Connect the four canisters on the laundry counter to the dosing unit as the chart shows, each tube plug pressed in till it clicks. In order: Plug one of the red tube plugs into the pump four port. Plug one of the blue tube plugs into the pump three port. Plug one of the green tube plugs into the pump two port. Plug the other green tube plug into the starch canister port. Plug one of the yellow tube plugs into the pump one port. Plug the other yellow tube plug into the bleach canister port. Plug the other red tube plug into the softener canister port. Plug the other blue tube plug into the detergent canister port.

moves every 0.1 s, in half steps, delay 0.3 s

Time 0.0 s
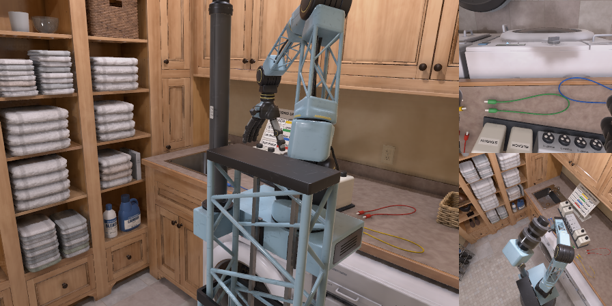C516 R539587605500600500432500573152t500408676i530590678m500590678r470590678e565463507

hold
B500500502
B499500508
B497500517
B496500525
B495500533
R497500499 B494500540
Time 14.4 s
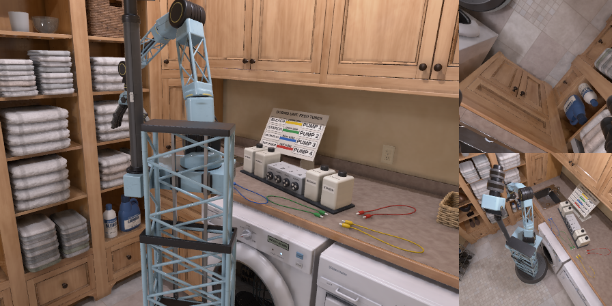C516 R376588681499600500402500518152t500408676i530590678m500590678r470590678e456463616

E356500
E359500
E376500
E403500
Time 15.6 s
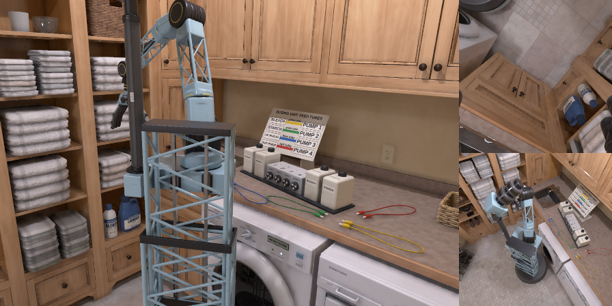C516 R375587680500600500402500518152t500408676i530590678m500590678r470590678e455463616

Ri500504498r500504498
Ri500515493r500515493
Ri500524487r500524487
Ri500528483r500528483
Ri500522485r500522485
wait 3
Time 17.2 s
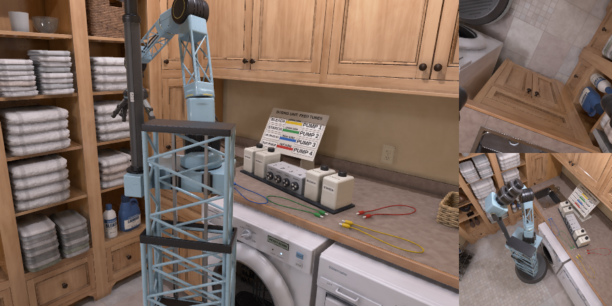C516 R388578678498600499411499545140t500417676i530625657m500580679r470625657e462457602

R618488478494556499500t500506500m500489500
R621492477494556499500t500507500m500489500
R622496476494554499500t500508500m500489500
R620500475494554499500t500509500m500489500
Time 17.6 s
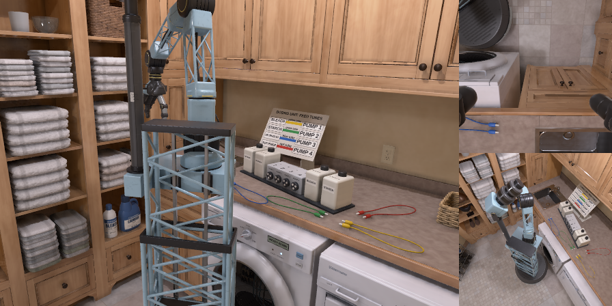C516 R413574674497600498438500578119t500425676i530625657m500567678r470625657e468453584

R619502474494552499500t500509500m500488500
R619504474492552498500t500509500m500488497
R620506472492550498500t500509500m500488491
R622508473493550496500t500509500m500489487
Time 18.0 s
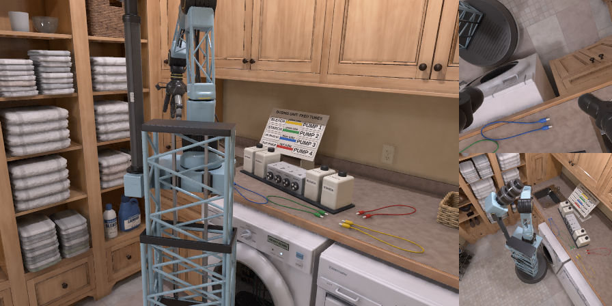C516 R439573668494600496475503597097t500434676i530625657m500554678r470625657e471452571

R622510473493550496500t500509500m500490486
R622512473493548496500t500509500m500490491
R622514473493546496500t500510496m500490495
R622516473493546496500t500511490m500490498
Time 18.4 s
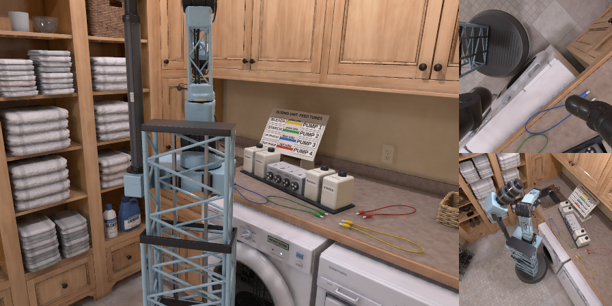C516 R465574662492599493514508599072t500443676i530625657m500538667r470625657e471452564

R623518471491546495500t500511486m500494499
R623520471491546495500t500511485m500495500
R622522473491546495500t500510490
R622522473493546496500t500508495m500498500
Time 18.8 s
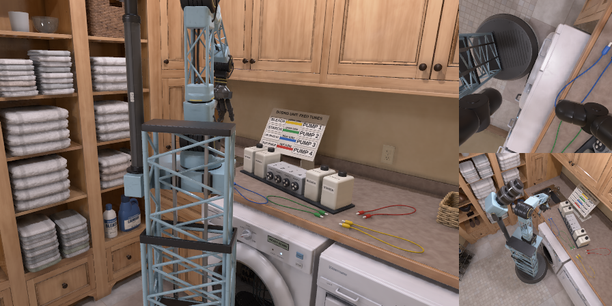C516 R491577655490599492548512587047t500456671i530625657m500527660r470625657e473451565

R622524473493544496500t500507499
R623524474491542495500t500506500
R623528474491542495500t500505501
R623530474491542495500t500503500i500499501m500498499r500499501
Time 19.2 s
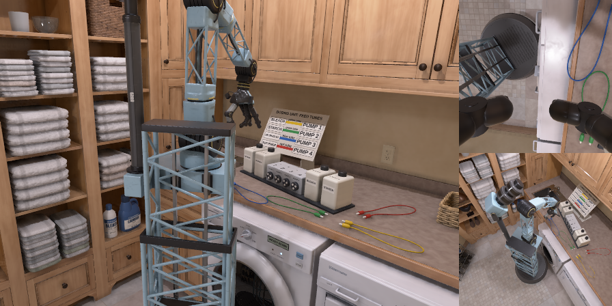C516 R517582649488599490575515564032t500468657i530625657m500523660r470625657e478452572

R620530475491540495500t500504498i500495504m500494497r500495504
R620530475491538495500t500502500i500501500m500501500r500501500
R622534476491538495500m500502501
R624536477490540494500
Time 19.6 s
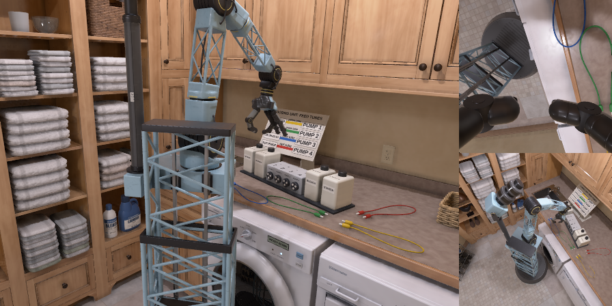C516 R543588642486598488592517536026t500473658i530624657m500523660r470624657e488454585

R624536477490538494500i500501499r500501499
R621538477491538495500
R620540479491538495500
R621542477491536495500e586548552
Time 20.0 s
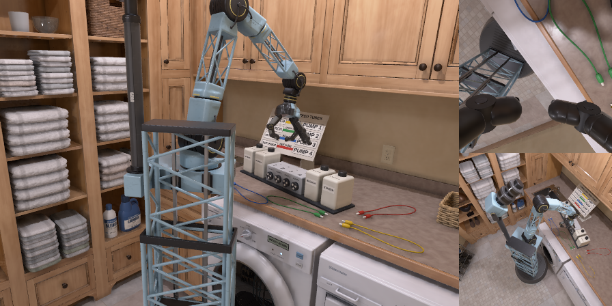C516 R569595637484598486598517506025t500474658i530625657m500523660r470625657e503459598

R622544480491536495500e589554547
R619546481491534495500
R618548483491534495500
R618550483491534495500
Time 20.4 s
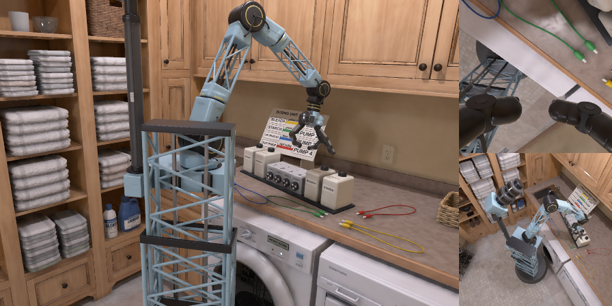C516 R595603631481597485596515477025t500474658i530625657m500523660r470625657e522470610

R618552483490534494500
R617554484490532494500
R612556488490532497500
R609558489490530497500
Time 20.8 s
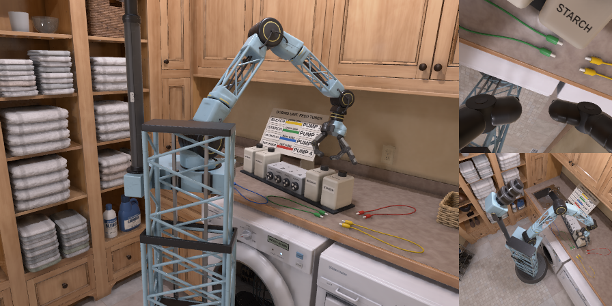C516 R620613627479596484587510451025t500474658i530625657m500523660r470625657e542486619

R607560490491530495500
R601562491491528495500e586600489
R595566494491528495500e594598461
R590572494490528497500e591602443
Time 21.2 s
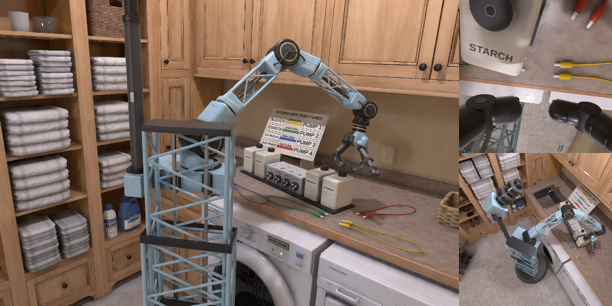C516 R644624623476595482572505431025t500474658i530625657m500523660r470625657e561507623

R581574493492528498500e579610450
R567574494493526496500e563612473
R546570497493524496500
R523562497495520497500
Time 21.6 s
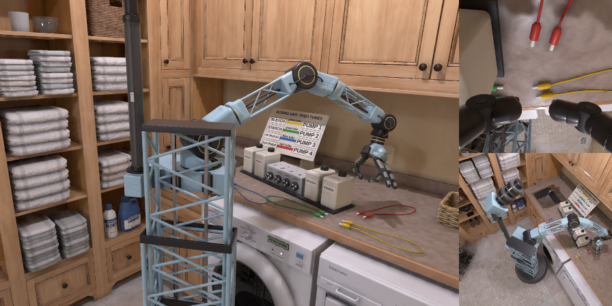C516 R664638621473594480555498417025t500474658i530625657m500523660r470625657e580530613

R507544497497512498500
R500520496
hold
R499500502
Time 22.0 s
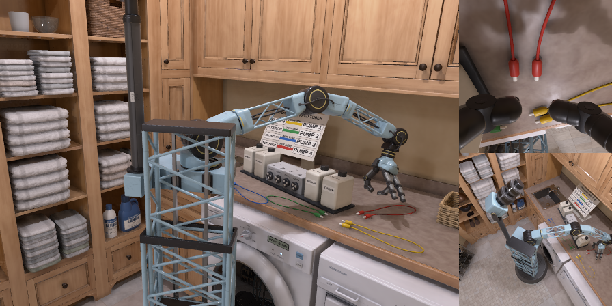C516 R673652620471594480540493409025t500474658i530625657m500523660r470625657e587547611

hold
hold
R500500500
R499512497
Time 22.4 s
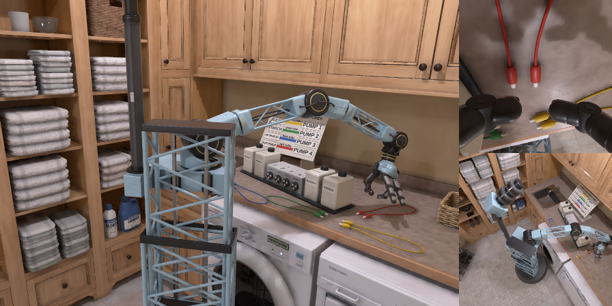C516 R673653620472594480540493408025t500474658i530625657m500523660r470625657e587547612

R498526496
R498536496
R498538496498498499500
R496540495498496499500
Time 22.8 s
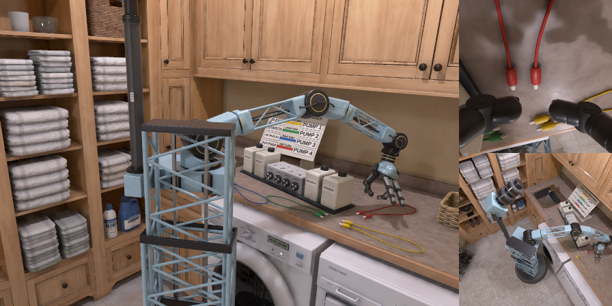C516 R672656619471594480540493408025t500474658i530625657m500523660r470625657e587548612

R496540495500496500500
R498540496500496500500
R499540495500496500500
R498540496
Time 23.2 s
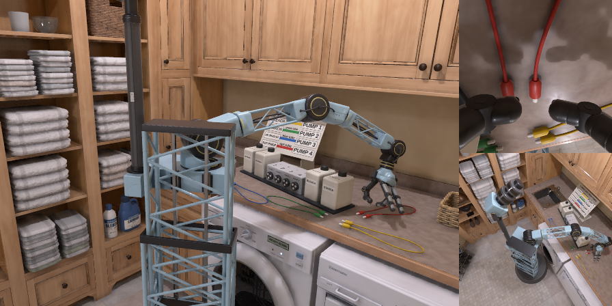C516 R672665618472594479542492409025t500474658i530625657m500523660r470625657e588553612

R498538499500498500500
R498534499
R498530499
R500522500
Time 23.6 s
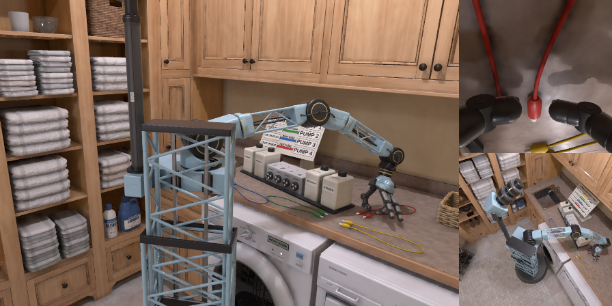C516 R672673618472593478544492410025t500474658i530625657m500523660r470625657e589559612

R498520499
R494514494
R489510491498500499500
R484506488t500498503
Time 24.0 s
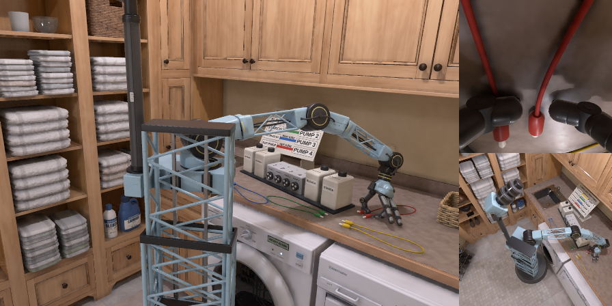C516 R671677618472594479544493411024t500476656i530625657m500523660r470625657e589562612

R479504488
R480506490t500497504
R482506491
R485508493
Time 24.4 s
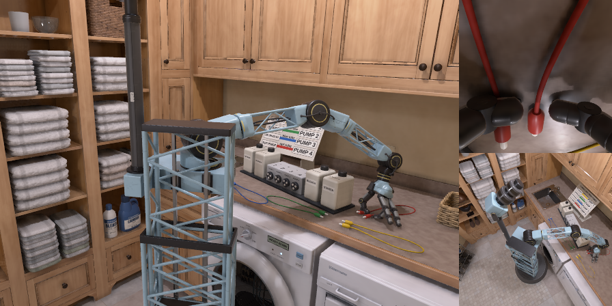C516 R669677616472594479544493410024t500476656i530625657m500523660r470625657e589557612

R490510497t500497504
R494512499
Rt500499502m500499500
Rt500503501m500495500
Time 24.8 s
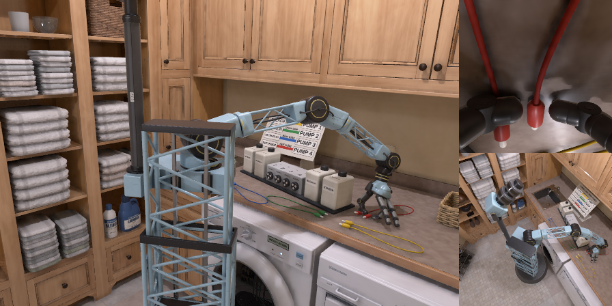C516 R667677615473594479544493410024t500476657i530625657m500523660r470625657e588554613

Rt500504501
Rm500495500
Rm500495500
Rt500502501m500495500
Rt500499501m500500499
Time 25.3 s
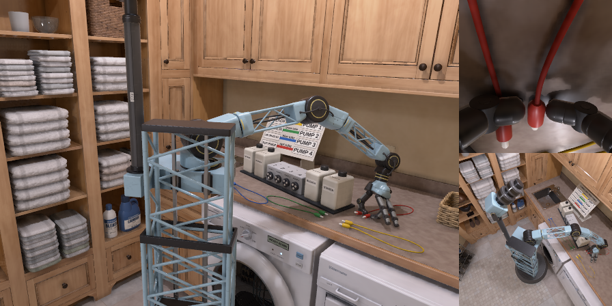C516 R667677616472594479544493410017t500479657i530625657m500519660r470625657e588554613

Rt500504499i500497502m500491496r500497503
R498512496t500510496i500494505m500482490r500494505
Rt500515493i500493506m500475485r500493506
R499512495i500492506r500492506
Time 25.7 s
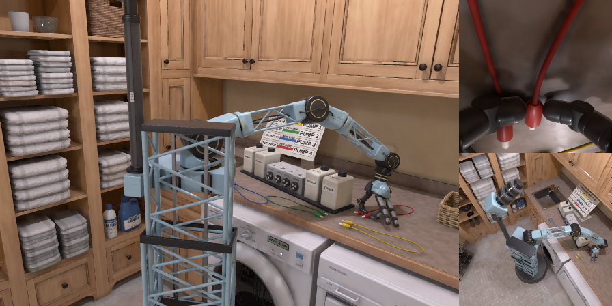C516 R667677616472594479544493410014t500479656i530624657m500517660r470624657e588554613

Rt500515493i500492506m500477486r500492506
Ri500492506r500492506
Ri500492506r500492505
Rr500492505
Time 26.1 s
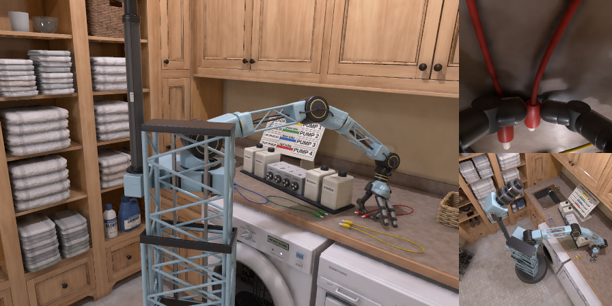C516 R667677616473594479544493411010t500480656i530618662m500514659r470615664e588554613

Rt500515493i500492506r500492505
Rr500492505
R500500500500500500500r500492505
R498496499r500493504
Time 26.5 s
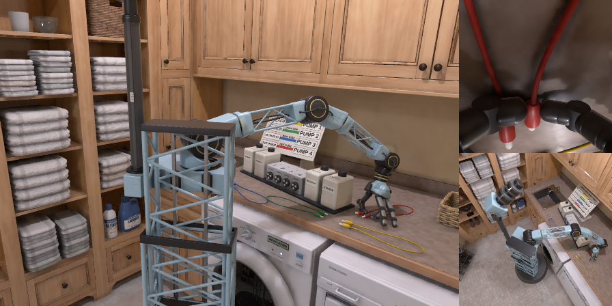C516 R667677615473594478544492411010t500480656i530617663m500514659r470606670e587554614

R497492498501500503500t500516492i500492505m500476485
R497480498i500492505r500498501
R498466499t500515493i500492505m500477486r500499500
R497454501504492498500t500511495i500492505m500482490r500498501
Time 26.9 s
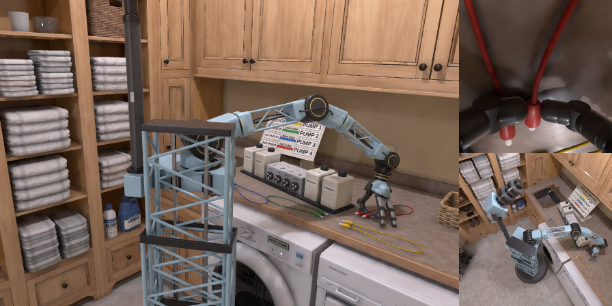C516 R667676615473594478544492411010t500481657i530612667m500514659r470598675e587552614

R496448500507482492500t500508497i500492505m500487494r500497501
R495438497510472487500i500491504m500486493r500497501
R495430497512464484500t500510495i500494503m500483491r500498500
R501416503513456482500t500512493i500496502m500480488
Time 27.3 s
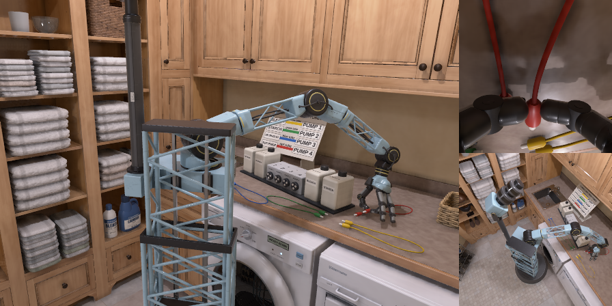C516 R667667615477595479550493414010t500481658i530602673m500514660r470596676e585542614

R509406508511448478500t500514492i500497501m500478486
R519402511508442475500t500515491m500476484r500501500
R525404513506438475500t500516491m500475484
R531406514500438477500
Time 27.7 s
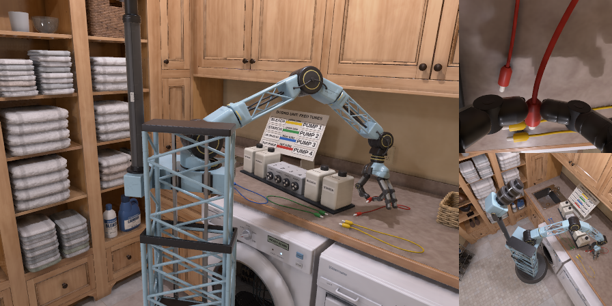C516 R668650616497599483574491434010t500481658i530596676m500514660r470593676e575518611

R537410513495440478500i500501500
R537414516490440478500e465446477
R537416516486438477500e467452478
R539418517481436477500e466458487
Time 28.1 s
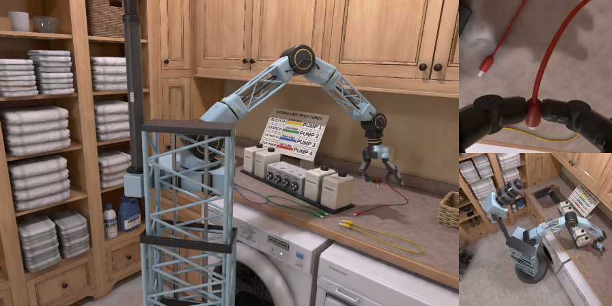C516 R675630619522597488594476474009t500481658i530594676m500514660r470594677e565500606

R539420521477436477500e469466493
R534426525471438478500e471472499
R531428526466438479500
R527432528460440481500
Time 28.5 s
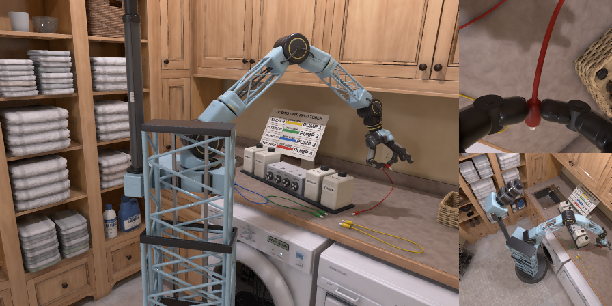C516 R684612622543590490589460524009t500481658i530595676m500514660r470594677e558491602

R522438530456440483500
R513446536451442484500
R508450537448444485500
R495460546444444487500
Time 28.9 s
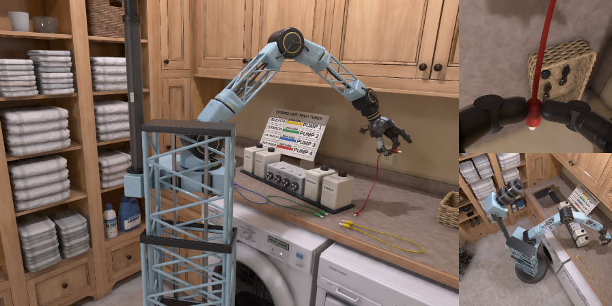C516 R690597628559580490561465571009t500481658i530595676m500514660r470594677e552487604

R485468552441446490500
R474476562439450493500
R465484570437454497500
R457492575436456498500e468504549
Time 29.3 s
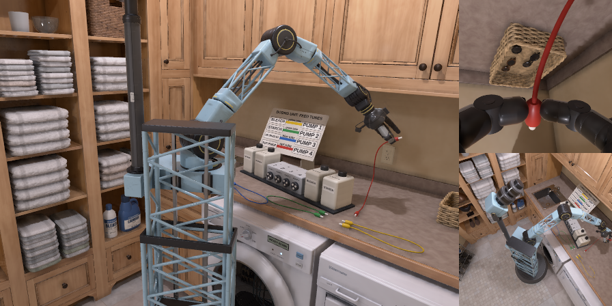C516 R690587637571570486521498598009t500481658i530595676m500514660r470594677e545485612

R452498579436458501500
R447504580437462504500
R440510583436464506500
R437514581435466507500
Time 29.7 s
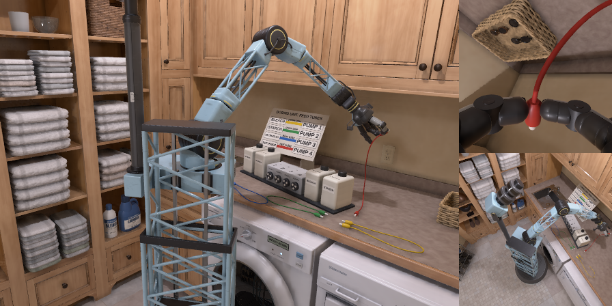C516 R682585653576562481487544589009t500481658i530595676m500514660r470594677e539485622

R436516578435468510500
R435520573436470513500
R435526568434470516500
R434530558432470520500
